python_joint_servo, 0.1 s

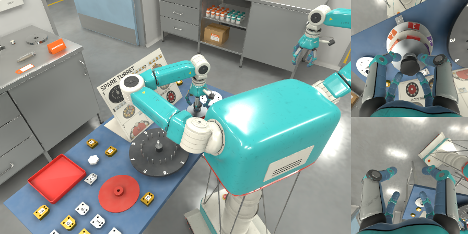R joints 26 138 -12 122 -42 81 111, 278 -410 269, 0 0 -100, 0 100 0, 71, tips 0 -42 123, 42 0 123, 0 42 123, -42 0 123. L joints 87 46 -64 123 -82 95 -119, 340 110 136, 1 0 -100, -83 56 -1, 48, tips 0 31 123, 31 0 123, 0 -31 123, -32 0 123. Torso joints 409. Base. Camera -421 544 908, 66 -28 -70, -40 -91 -2
right.servo_j([0.461, 2.414, -0.202, 2.137, -0.730, 1.417, 1.935])
right.gripper.move(0.071)
right.move_thumb(0.000, -0.042, 0.123)
right.move_index(0.042, 0.000, 0.123)
right.move_middle(0.000, 0.042, 0.123)
right.move_ring(-0.042, 0.000, 0.123)
left.servo_j([1.521, 0.798, -1.112, 2.146, -1.440, 1.660, -2.072])
left.gripper.move(0.048)
left.move_thumb(0.000, 0.031, 0.123)
left.move_index(0.031, 0.000, 0.123)
left.move_middle(0.000, -0.031, 0.123)
left.move_ring(-0.032, 0.000, 0.123)
torso.move(0.409)
base.move(0.000, 0.000, 0.000)

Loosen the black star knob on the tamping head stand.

right.servo_j([0.461, 2.414, -0.201, 2.137, -0.730, 1.417, 1.935])
right.gripper.move(0.070)
right.move_index(0.042, 0.000, 0.124)
right.move_middle(0.000, 0.042, 0.124)
right.move_ring(-0.042, 0.000, 0.124)
left.servo_j([1.496, 0.791, -1.085, 2.147, -1.448, 1.681, -2.542])
left.move_middle(0.000, -0.030, 0.122)
